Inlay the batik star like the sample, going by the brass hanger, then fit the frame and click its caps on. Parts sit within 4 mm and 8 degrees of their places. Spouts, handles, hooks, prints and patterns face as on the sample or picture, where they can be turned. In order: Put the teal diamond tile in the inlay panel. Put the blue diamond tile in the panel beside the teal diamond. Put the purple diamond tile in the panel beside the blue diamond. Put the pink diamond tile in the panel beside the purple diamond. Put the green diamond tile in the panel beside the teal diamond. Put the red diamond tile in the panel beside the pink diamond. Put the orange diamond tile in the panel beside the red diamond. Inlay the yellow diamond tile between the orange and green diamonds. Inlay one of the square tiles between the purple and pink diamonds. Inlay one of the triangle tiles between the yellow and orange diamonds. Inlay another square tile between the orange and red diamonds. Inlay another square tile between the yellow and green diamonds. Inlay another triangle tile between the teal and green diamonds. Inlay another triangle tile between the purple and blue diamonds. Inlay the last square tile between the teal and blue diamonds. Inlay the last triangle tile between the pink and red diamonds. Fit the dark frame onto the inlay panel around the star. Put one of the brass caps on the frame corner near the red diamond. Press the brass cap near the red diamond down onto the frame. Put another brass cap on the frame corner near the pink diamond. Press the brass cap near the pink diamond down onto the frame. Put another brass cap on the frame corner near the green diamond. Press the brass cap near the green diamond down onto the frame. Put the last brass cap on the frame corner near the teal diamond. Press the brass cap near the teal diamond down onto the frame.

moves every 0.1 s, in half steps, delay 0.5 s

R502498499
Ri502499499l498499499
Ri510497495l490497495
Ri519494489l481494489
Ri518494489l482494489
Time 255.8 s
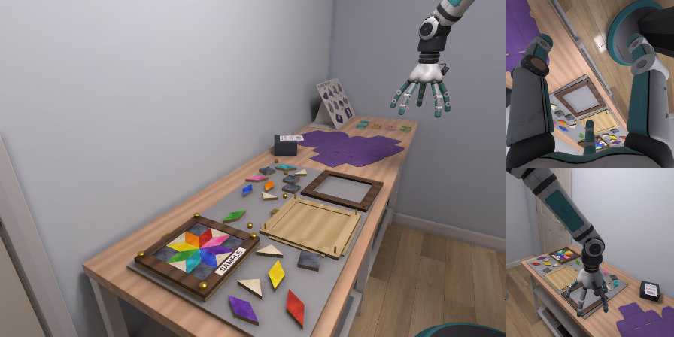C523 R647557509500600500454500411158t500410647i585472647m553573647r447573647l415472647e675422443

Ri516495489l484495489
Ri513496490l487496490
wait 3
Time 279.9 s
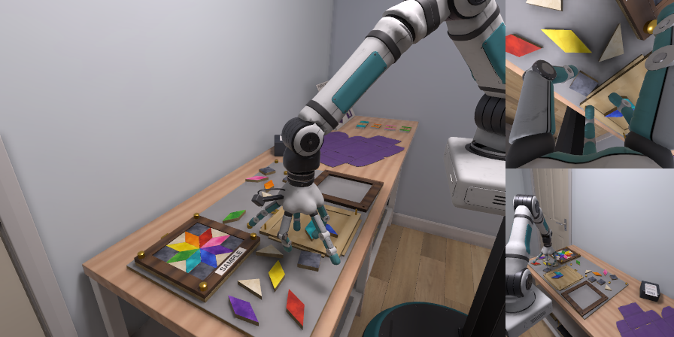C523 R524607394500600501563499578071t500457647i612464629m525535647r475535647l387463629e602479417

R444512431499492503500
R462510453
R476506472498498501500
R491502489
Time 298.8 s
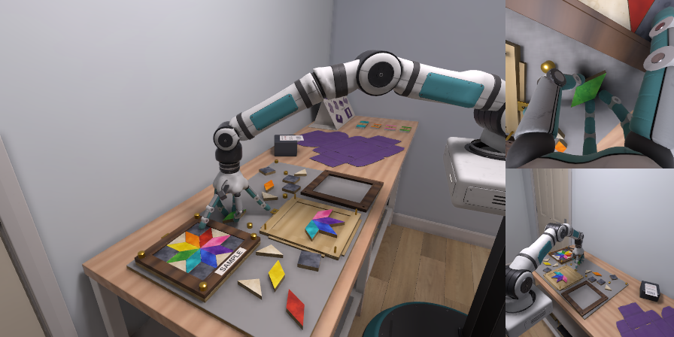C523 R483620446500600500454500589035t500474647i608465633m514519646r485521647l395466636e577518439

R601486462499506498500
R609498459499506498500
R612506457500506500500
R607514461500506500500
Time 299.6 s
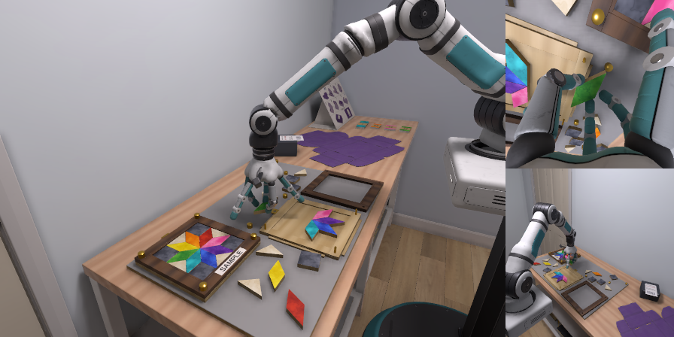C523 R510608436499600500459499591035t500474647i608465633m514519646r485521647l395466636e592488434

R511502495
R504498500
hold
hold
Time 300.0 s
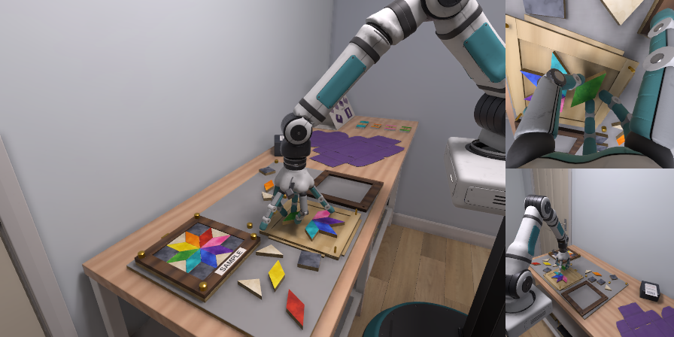C523 R528613429499600500462499593035t500474647i608465633m514519646r485521647l395466636e601478431

R501508502
R501516502
R504518502
R505514501
R508510502
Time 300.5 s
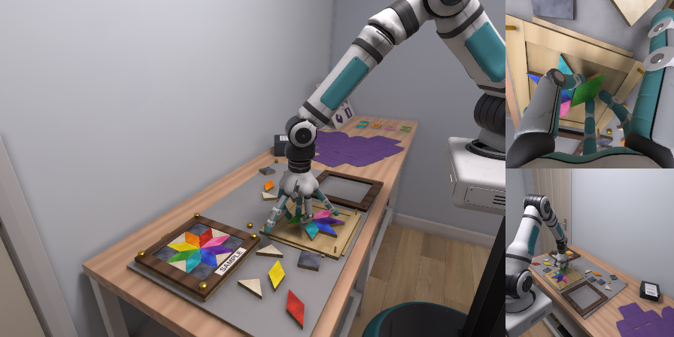C523 R530614428500600500463500593035t500474647i608465633m514519646r485521647l395466636e602478430

R508506502
R505504501
R503504501
hold
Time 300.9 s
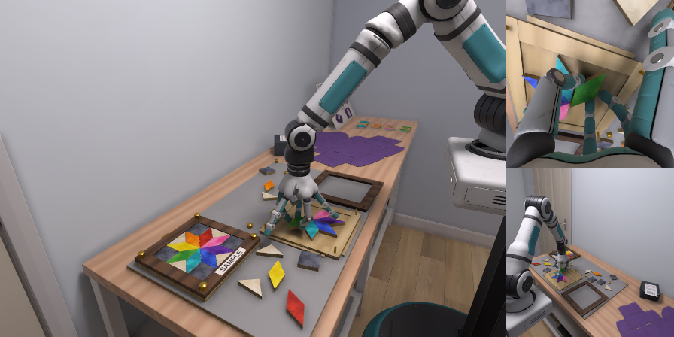C523 R530617428500600500463500593035t500474647i608465633m514519646r485521647l395466636e600479430

hold
hold
R503500501r501499500l498499498
Rt500501500r500499500l499500500
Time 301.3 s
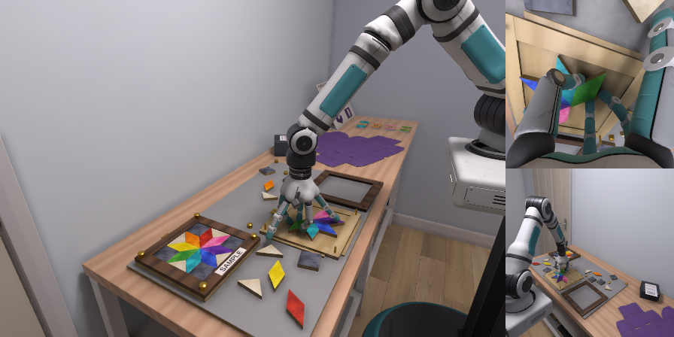C523 R531619428500600500463500593035t500474647i608465633m514519646r485521647l395466636e599480431

Rt500499500m500501500r500501500
Rm501501500r499501500
Rt500498500m501502500
R503494501t500498500m502502500r499501500
R503482501t500495500i501500500m503504500r497504500
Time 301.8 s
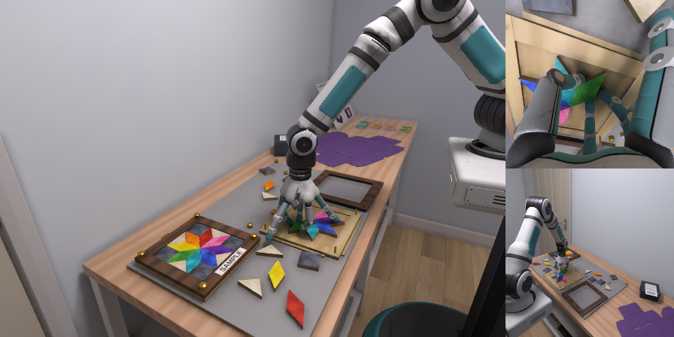C523 R531620428500600500463500593035t500474647i608465633m514519646r485521647l395466636e599480431

R503472501t500492500i503499498m505507501r495506500l496499497
R501472497500498500500t500490500i503499497m507510501r493508500l495498495
R499476491500494500500t500489500i502499498m508511501r493509500l494498495
R496472470500478500500t500492500i503499497m506509500r494508500
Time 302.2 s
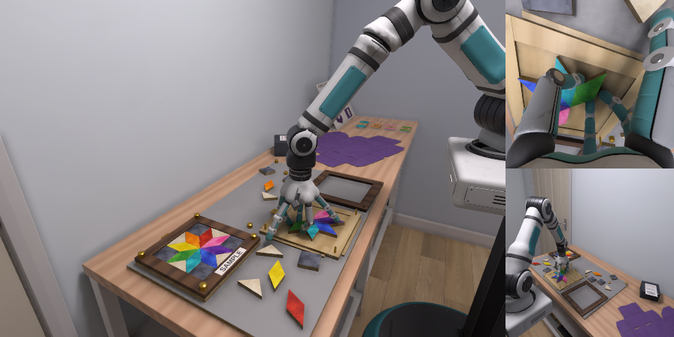C523 R531620428500600500463500593037t500473647i608465633m515520646r484523647l395466636e599480431

R491466442500460500500
R486470408500438500500l497499497
R482478382500420500500
R479488370500410500500
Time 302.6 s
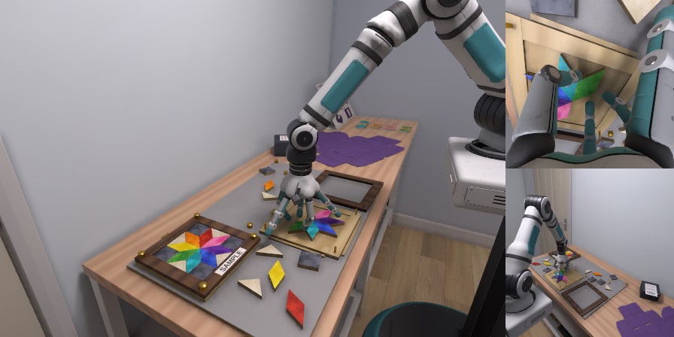C523 R531615428500600500462500593052t500465647i610464631m519526647r480527647l391465633e601478430

R477496366500406500500l498499498
R478502364498404501500
R479504365498406501500
R482508378498414501500l499500499
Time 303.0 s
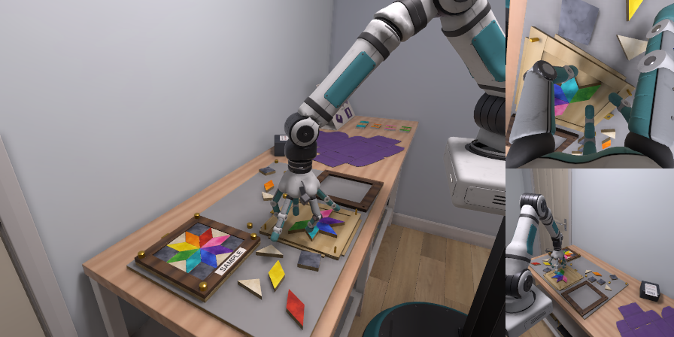C523 R529609415500600500437500577070t500457647i611464631m525535647r474535647l389464631e603477425

R484512397498428501500
R490510429498450501500
R495506461498470501500
R498502485498486501500l498499498
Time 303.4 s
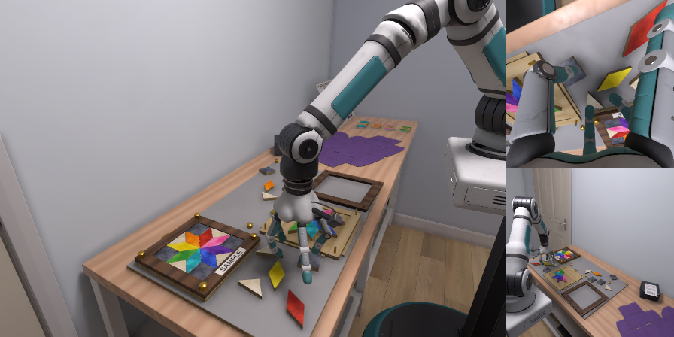C523 R523608385500600501401500517071t500457647i611464631m525535647r474535647l388463630e600483411

R502498496
hold
Rl499500499
R503502501t500503500i501500499m499498500r502498500
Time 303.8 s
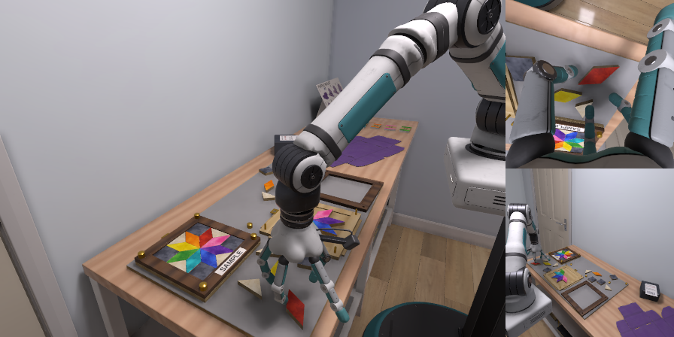C523 R519611363500600500407500463071t500457647i611464630m525535647r474535647l389464631e597492400

R503516501t500506500m497496500r504495500
R503532501500502500500t500509500m495493500r506492500
R503538501t500511500i502499498m494491500r507491500
R503534501t500511500m493490500r507490500
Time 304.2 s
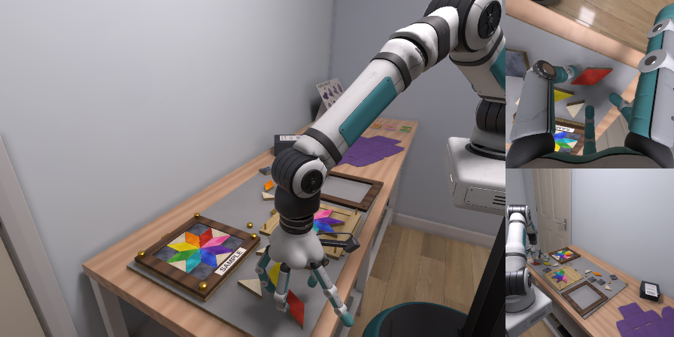C523 R519611360500600500410500457071t500457647i611464630m525535647r474535647l387463629e596493399

R503524501t500509500m493490500r507490500
R503512501m497496500r504495500
R503504501t500505499m497496499r503495499
Rt500503499m499499499r501498499l499500499
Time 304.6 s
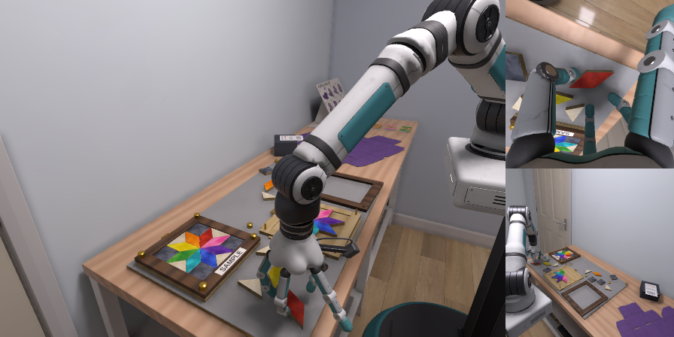C523 R519615360500600500409500458061t500462647i610464632m523532647r477532647l389464631e595495399

Rt500502499i499500501m499498499l500500499
Rl501500500
Ri498501501
Ri498501501l499499499
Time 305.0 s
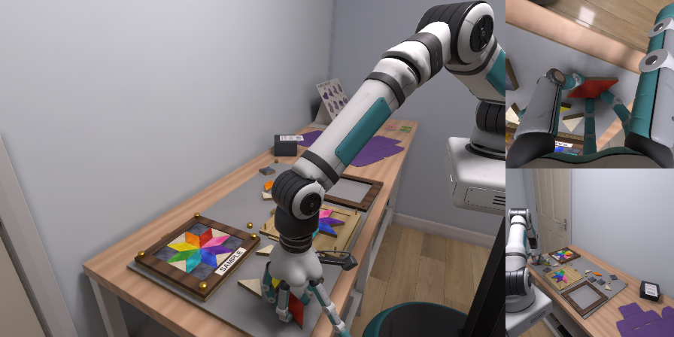C523 R519621360500600500409500458037t500474647i612464630m516522647r485521647l389464631e593498398

R503496501
R503484501i498501502
R502468503
R507450515500502500500
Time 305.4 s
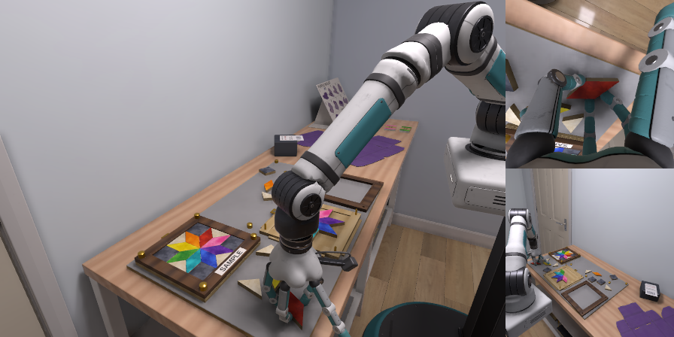C523 R519622360500600500409500458035t500475647i611463631m516522647r486519646l391465633e593498398

R512442530
R519448559500506500500
R525460588500510500500
R533478611500514500500
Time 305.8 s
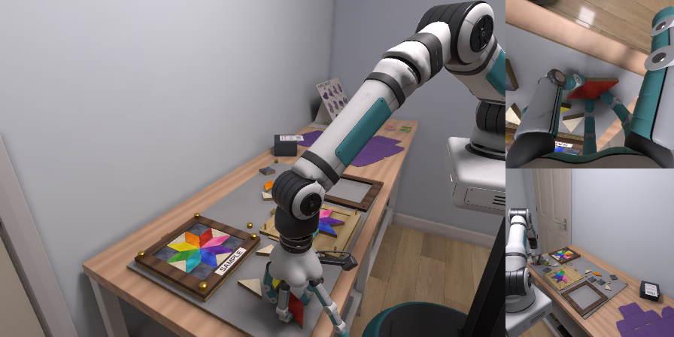C523 R519620360500600500409500458035t500475647i609465632m516522647r486519646l392465634e594498398

R538492627502516499500
R540498635502516499500
R540498635500516500500
R540498635500516500500
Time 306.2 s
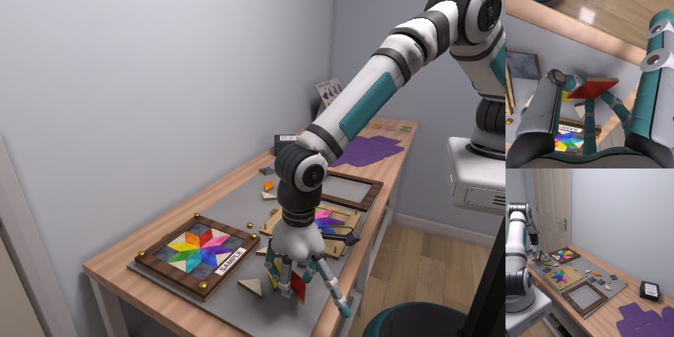C523 R521610367500600500408499460035t500475647i607465634m516522647r486519646l392464633e598489403

R540498635502516499500
R540504635502516499500
R538512631502514499500
R535518619502512499500
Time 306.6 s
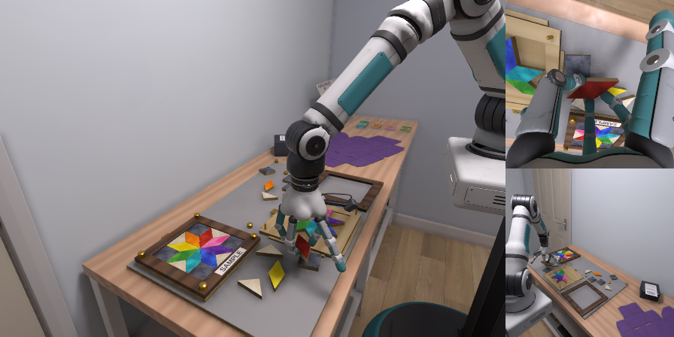C523 R528607394500600500404500471035t500475647i607465634m516522647r486519646l392464633e604478416

R531522601502512499500
R521520569503508501500
R513516541501506502500
R507506519
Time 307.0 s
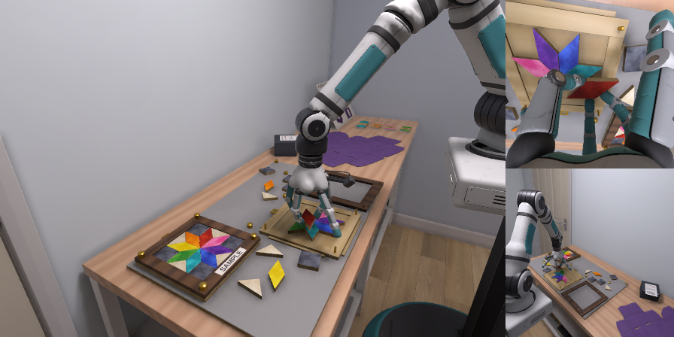C523 R537608424500600499401500483035t500475647i607465634m516522647r486519646l392464633e608472429

R504500507502500499500
hold
hold
hold
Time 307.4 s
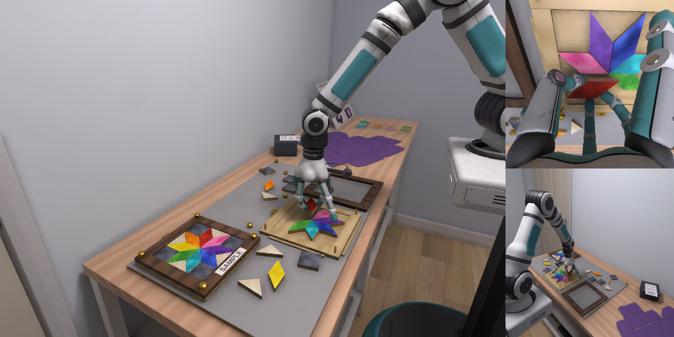C523 R543613446500600500400500491035t500475647i607465634m516522647r486519646l392464633e609472439

hold
R502508499
R502516499
R502518499
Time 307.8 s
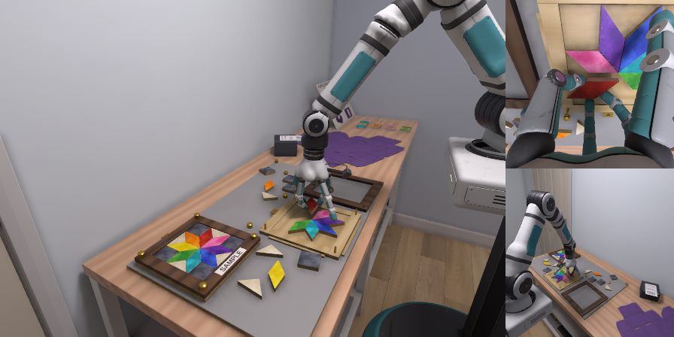C523 R544614449500600500400500493035t500475647i607465634m516522647r486519646l392464633e608473440

R503514498
R502508496
R504506495
R503506498
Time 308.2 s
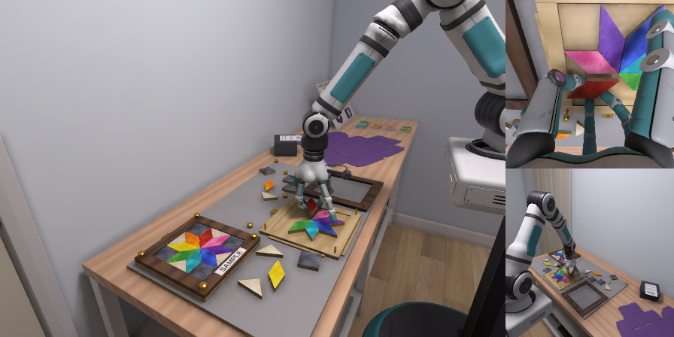C523 R544615448500600500400500493035t500475647i607465634m516522647r486519646l392464633e608473440

R503506501
R503502501498502501500
R503500501
hold
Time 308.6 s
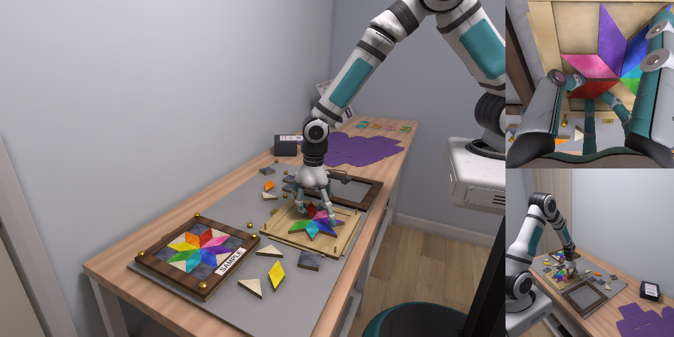C523 R543618448500600500400500493035t500475647i607465634m516522647r486519646l392464633e606475440

hold
Rl499500499
Rt500501500m500499500
R503500501t500499500m500501500l499500500
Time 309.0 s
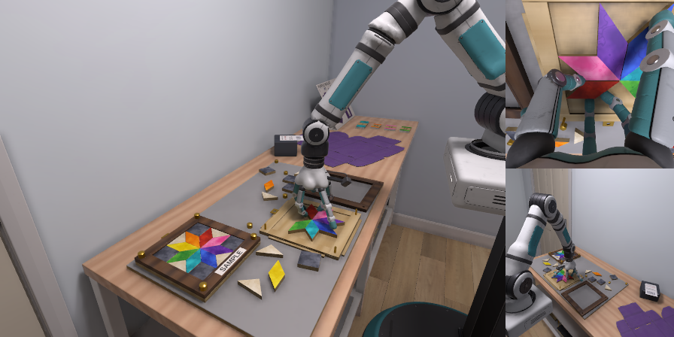C523 R544620447500600500400500493035t500475647i607465634m516522647r486519646l392464633e605475440

Rm501501500r499501500
R503498501t500499500m501501500
R503494501t500498500m501501500r499502500
R503482501t500496500m502503500r498503500
R501472502t500493500i502499499m504505500r495507500
R500472504t500491500i504499497m506507500r494509500l497499498
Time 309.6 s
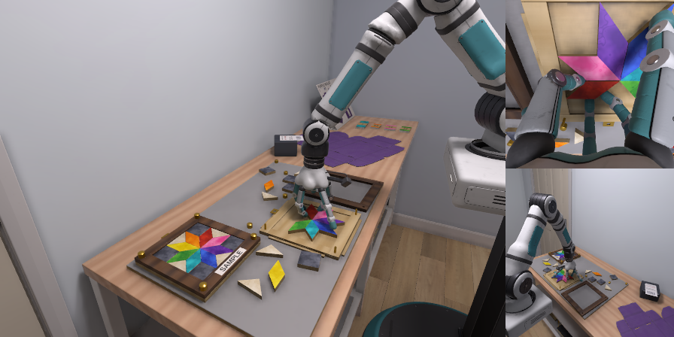C523 R544620447500600500400500493036t500474647i607465634m516523647r486519646l393465634e605475440

R498476508t500489500i504499496m507509500r493510500l496499497
R488474526t500489500i503499497m507509500r493510500
R474470546500502500500i503499497m504506500
R459472572500504500500m502502500l499500499
